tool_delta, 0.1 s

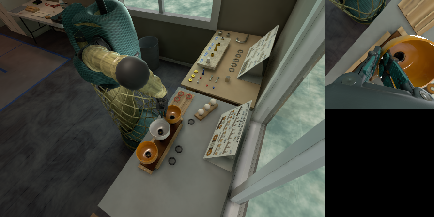R -92 985 694, -3 100 -1, 100 3 0, 10. Base. Camera 1144, -8 80 60, 100 10 0

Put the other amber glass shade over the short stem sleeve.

R500500505499500500490 B500500500
